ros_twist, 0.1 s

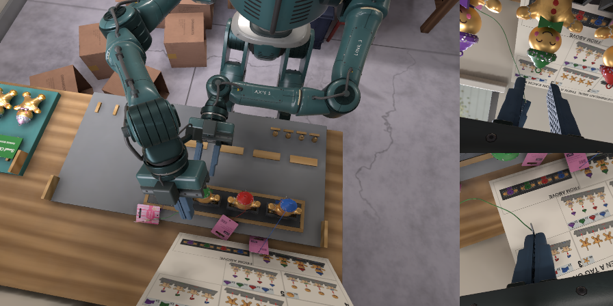R 685 -114 248, 47 21 -86, -6 98 20, 1. L 574 -110 174, 98 1 -17, -1 100 0, 28. Base. Camera 733 -22 746, -35 -6 -94, -17 98 1

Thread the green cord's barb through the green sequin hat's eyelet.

right_twist: {linear: {x: -0.049, y: 0.005, z: -0.172}, angular: {x: 0.03, y: 0.48, z: 0.05}}
right_gripper: {position: 0.000}
left_twist: {linear: {x: 0.000, y: 0.000, z: 0.000}, angular: {x: 0.00, y: 0.00, z: 0.00}}
left_gripper: {position: 0.028}
cmd_vel: {linear: {x: 0.000, y: 0.000}, angular: {z: 0.00}}
